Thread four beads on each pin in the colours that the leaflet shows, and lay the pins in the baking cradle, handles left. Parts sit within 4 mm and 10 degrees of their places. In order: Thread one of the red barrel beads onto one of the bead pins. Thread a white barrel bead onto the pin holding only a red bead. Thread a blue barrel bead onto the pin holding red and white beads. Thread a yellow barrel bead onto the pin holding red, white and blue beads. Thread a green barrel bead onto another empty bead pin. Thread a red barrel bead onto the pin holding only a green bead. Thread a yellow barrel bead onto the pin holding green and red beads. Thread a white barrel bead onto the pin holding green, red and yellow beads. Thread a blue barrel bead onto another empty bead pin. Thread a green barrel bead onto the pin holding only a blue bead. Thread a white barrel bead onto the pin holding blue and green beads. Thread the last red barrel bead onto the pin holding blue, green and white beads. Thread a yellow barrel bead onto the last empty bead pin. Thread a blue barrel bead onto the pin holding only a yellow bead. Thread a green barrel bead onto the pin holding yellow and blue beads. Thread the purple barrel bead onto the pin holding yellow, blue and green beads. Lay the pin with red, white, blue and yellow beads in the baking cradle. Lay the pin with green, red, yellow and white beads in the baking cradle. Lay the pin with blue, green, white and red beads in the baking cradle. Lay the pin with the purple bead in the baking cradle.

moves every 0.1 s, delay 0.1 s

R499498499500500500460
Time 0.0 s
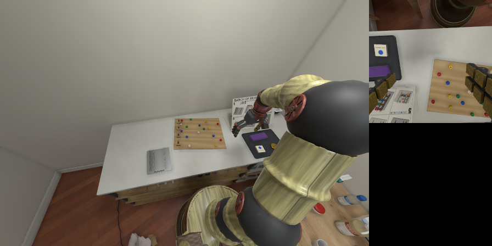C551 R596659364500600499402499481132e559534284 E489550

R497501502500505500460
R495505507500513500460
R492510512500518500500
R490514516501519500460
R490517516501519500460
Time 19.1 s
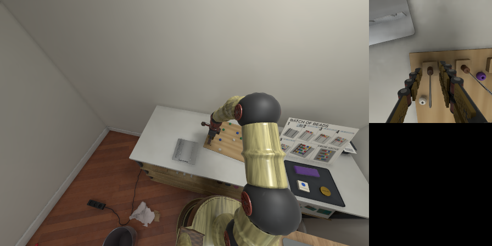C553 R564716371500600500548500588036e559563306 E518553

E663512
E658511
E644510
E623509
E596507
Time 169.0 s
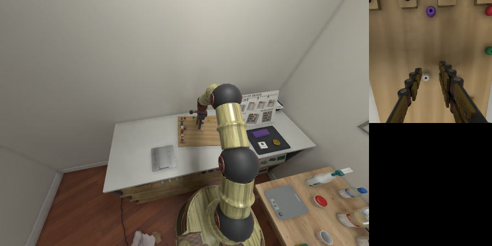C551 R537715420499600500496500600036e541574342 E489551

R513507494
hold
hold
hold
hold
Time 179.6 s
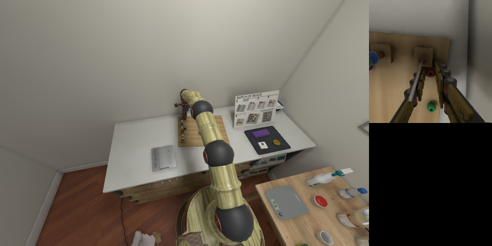C551 R504724453500600500484500599020e525608359 E489551

R502457494500501500500
R504453488500503500500
R507454480500504500500
R510460471499503500500
R512464465499503500500
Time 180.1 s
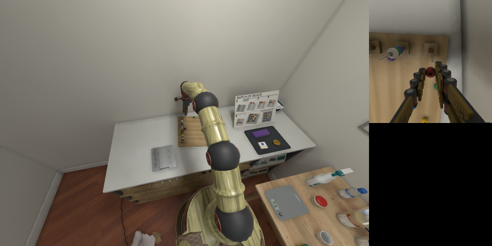C551 R505702447500600501488499599020e526591353 E489551

R510466463499504500500
R501469464499504500500
R490473469498503500500
R479483481498503500500
R474494493499503500500
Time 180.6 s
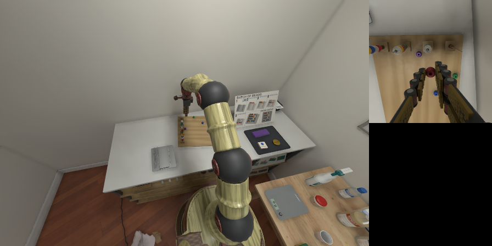C551 R505686430500600501494499600020e528569339 E489551

R482500498499502500500
hold
hold
hold
hold
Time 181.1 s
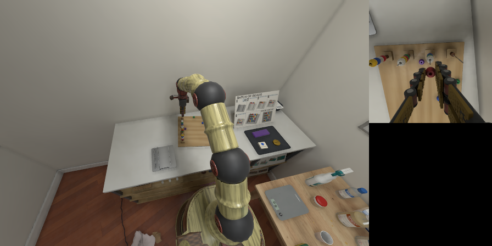C551 R499686429500600500496500600020e525569337 E489551

hold
R500499500
hold
hold
hold
R498504499
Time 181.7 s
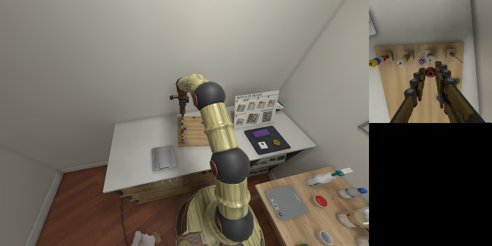C551 R499686429500600500496500600020e525569337 E489551

R496509499
R497511499
R499508499
hold
hold
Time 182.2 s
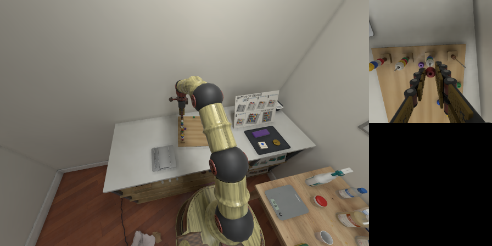C551 R497691429500600500496500600020e524571339 E489551

hold
hold
R502503499
R502508499
R502510499
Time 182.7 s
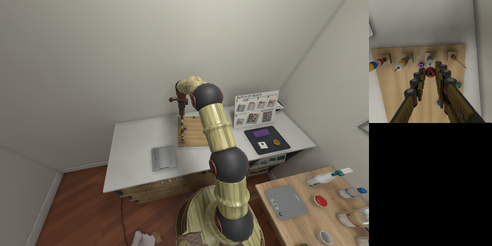C551 R497691429500600500496500600020e523572339 E489551

R501510500
R501514499
R501518498
R501515499
R501509499500500500516
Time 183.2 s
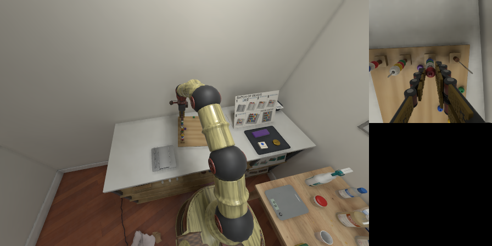C551 R497699429500600500496500600020e523575341 E489551

hold
hold
hold
hold
hold
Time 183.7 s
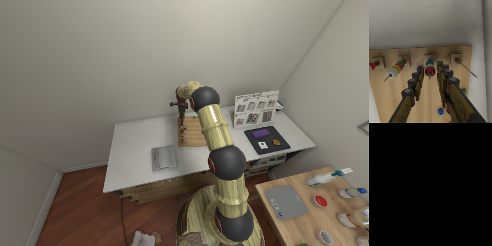C551 R497702429500600500496500600030e523577342 E489551

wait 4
R502498499
hold
hold
hold
R516497500
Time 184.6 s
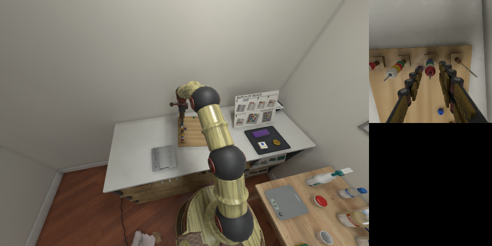C551 R498702429500600500496500600036e523577342 E489551

R531495501
R544497505
R549500509
R551506512
R549509515
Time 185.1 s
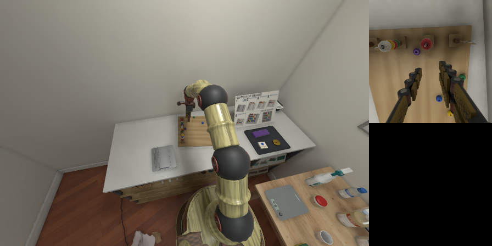C551 R514702432500600500496500600036e531576344 E489551

R548511517
R548512517
R548511517
R548511516
R548512516
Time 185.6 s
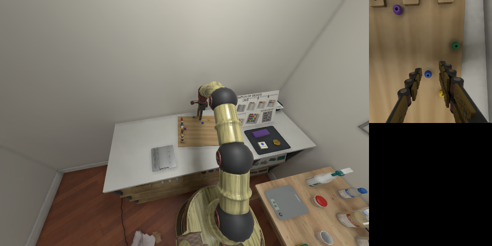C551 R540709441499600499496501600036e544584350 E489551

R546514515
R536515512
R524514508
R511507503
hold
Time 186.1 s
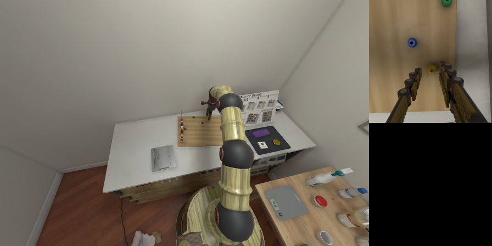C551 R560717448499600499496501600036e554596356 E489551

hold
hold
R499499499501500500500
hold
R500504499
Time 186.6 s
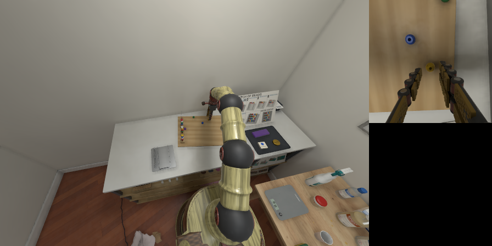C551 R561718449500600500496500600036e554596356 E489551

R500513499
R500517498
R500513498
R500505498
R499500498
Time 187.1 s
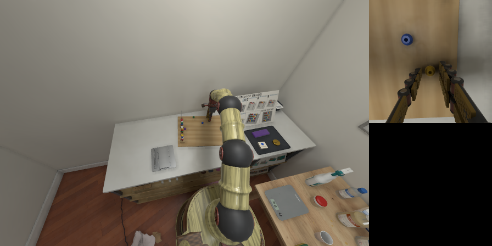C551 R561724448499600500496500600036e555600357 E489551

hold
R499498499
R500498499500500500480
hold
hold
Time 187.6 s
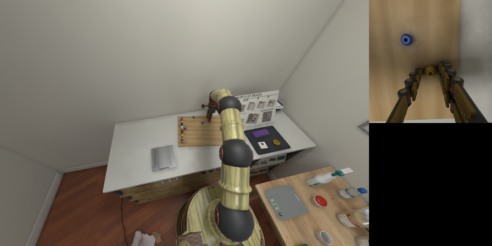C551 R561725449499600500496500600036e555600358 E489551

R499498499
hold
hold
hold
hold
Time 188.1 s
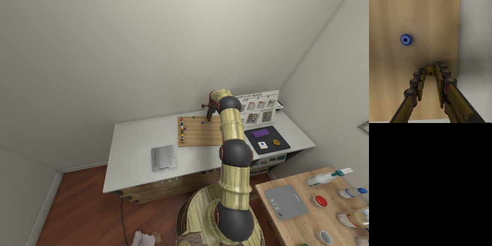C551 R561725449499600500496500600020e555600358 E489551

R497490499500500499495
R491477498
R479466498
R465464498
R455466499
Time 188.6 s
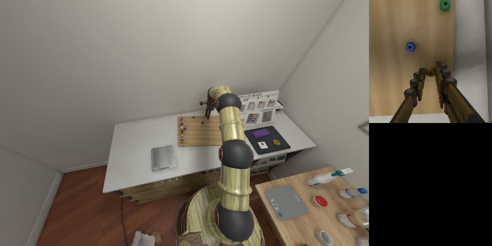C551 R555715448500600500496500600020e552595356 E489551

R452468499
R452470499500500501500
R452469499
R452470498
R451470499
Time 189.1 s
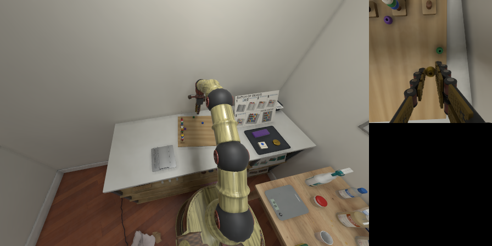C551 R530699449500600501496499600020e540586352 E489551

R451471499
R450474499
R453481498
R460488498
R474494498
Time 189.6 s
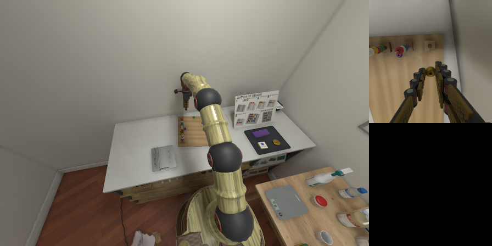C551 R504686449501600501496499600020e527584350 E489551

R490497498
R500497499
hold
hold
R497505499
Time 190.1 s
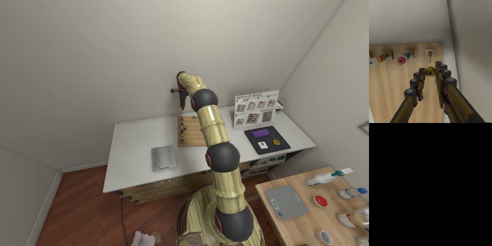C551 R499685449500600500496500600020e524585350 E489551

R494510500
R495511499
R499508499
hold
hold
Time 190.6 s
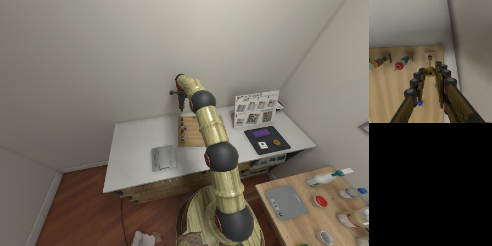C551 R497691449500600500496500600020e523587350 E489551

hold
hold
hold
R501499499
R501499499
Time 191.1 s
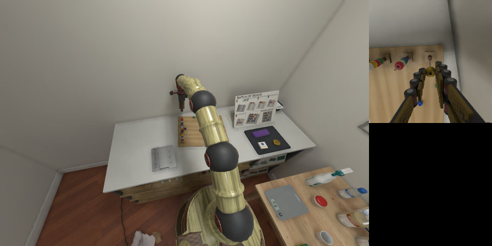C551 R497691449500600500496500600020e523587351 E489551

hold
hold
R502502499
R502507499
R501513499
R501517499
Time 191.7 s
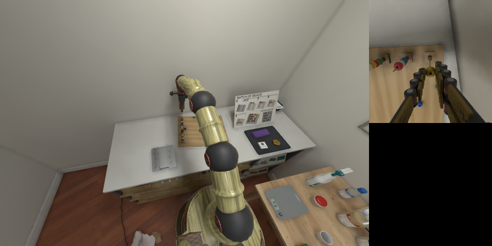C551 R497693449500600500496500600020e522589351 E489551

R501526498
R501533498
R501536499
R501534500
R501524499
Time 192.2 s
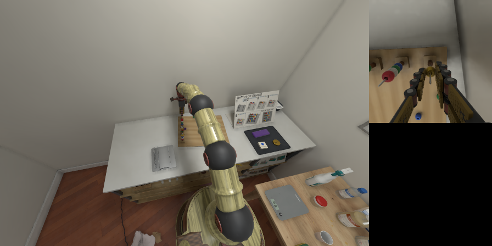C551 R497708449500600500496500600020e522596354 E489551

R501511498500500500516
R501501498
hold
R502498499
hold
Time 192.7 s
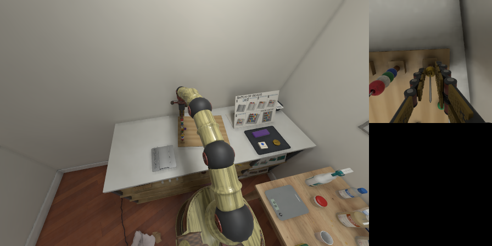C551 R497716449500600500496500600020e521601356 E489551

hold
hold
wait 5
R501497499
hold
hold
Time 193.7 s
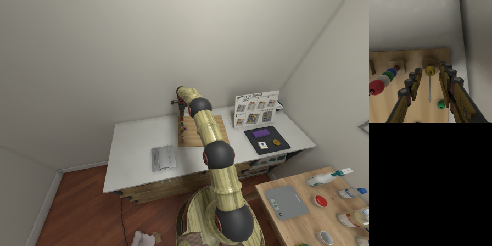C551 R497716449500600500496500600036e521601356 E489551

hold
R514496498
R527495498
R539494497
R544495494
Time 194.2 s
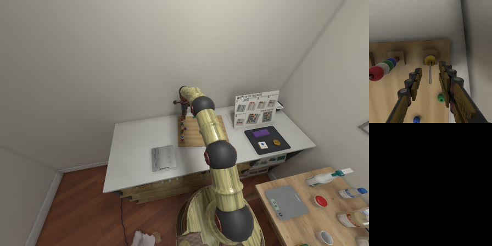C551 R504715448500600500496500600036e524598355 E489551

R546496491
R545497488
R544498486
R544499485
R544500486
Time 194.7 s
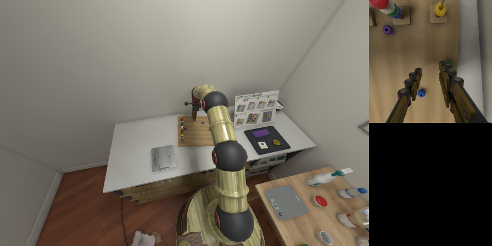C551 R528714443500600500496500600036e536590353 E489551

R542503487
R534506489
R524509491
R511505495
R503500498
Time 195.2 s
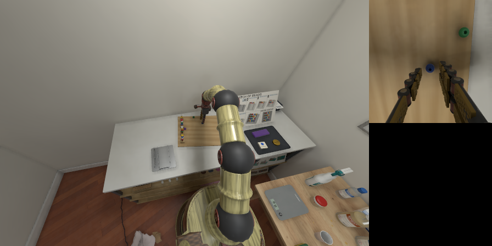C551 R545718438499600500496500600036e546587351 E489551

hold
hold
Re500501506
hold
hold
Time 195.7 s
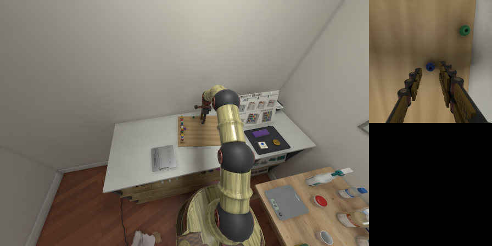C551 R545717438500600500496500600036e546587351 E489551

R499509499
R499518499
R500518498
R500509499
hold
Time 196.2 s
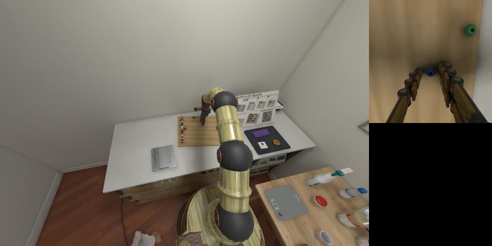C551 R545724438500600499496501600036e546590353 E489551

hold
hold
R500499499501500500480
hold
R500498499
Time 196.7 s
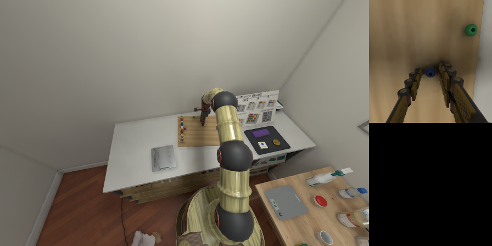C551 R545725438500600500496500600036e546591353 E489551

hold
hold
hold
hold
hold
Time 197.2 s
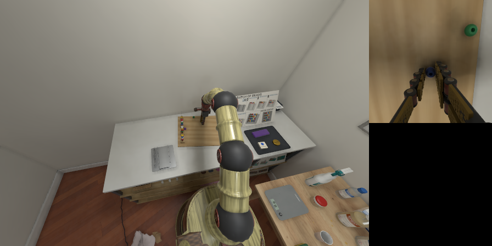C551 R545725438500600500496500600020e546590353 E489551

R500496499500500500495
R497485500
R493473501
R484464503
R475463505
R468465509
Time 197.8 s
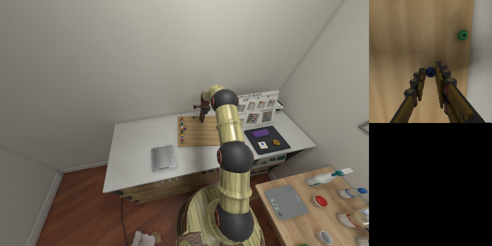C551 R542715439500600501496499600020e544585351 E489551

R464469510
R463469510
R464470509
R464469509500500501500
R463470509
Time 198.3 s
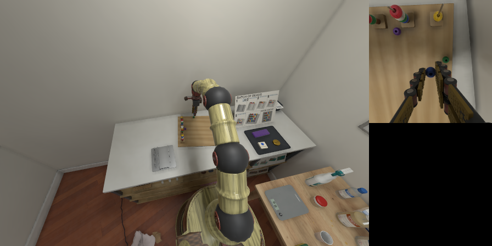C551 R523698444501600500496500600020e535582349 E489551

R460473508
R459479505
R464486503
R471491500
R485495498
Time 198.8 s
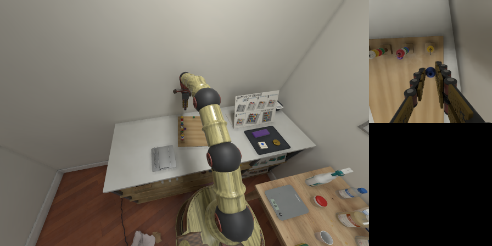C551 R502686449500600500496500600020e525584350 E489551

R497497499
hold
hold
R498505499
R495510499
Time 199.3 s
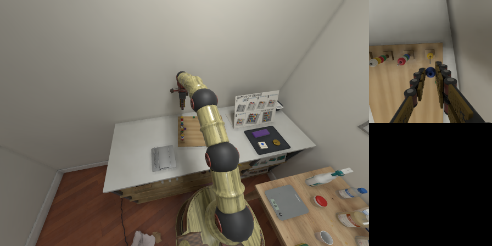C551 R498686449500600500496500600020e523585350 E489551

R496512499
R499508499
R502503498
hold
hold
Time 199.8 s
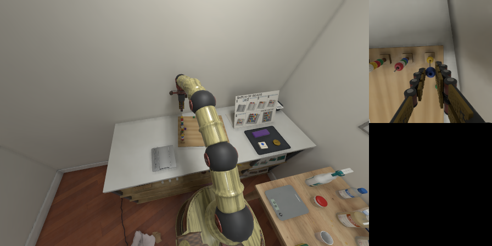C551 R496691449500600500496500600020e523587351 E489551

hold
R500502499
R500508499
R501516499
R502523499
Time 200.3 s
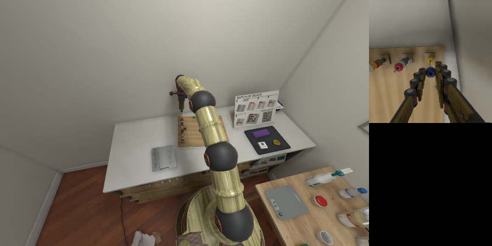C551 R496693449500600500496500600020e522588351 E489551

R502535499
R501540499
R501530499
R501513499501500500516
R501501498
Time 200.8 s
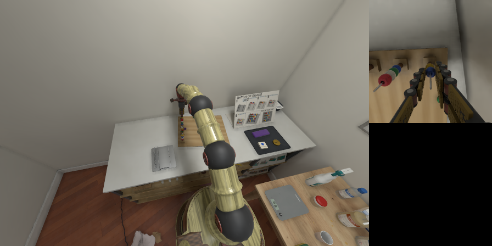C551 R496710449500600500496500600020e521597354 E489551

hold
R501498499
hold
hold
hold
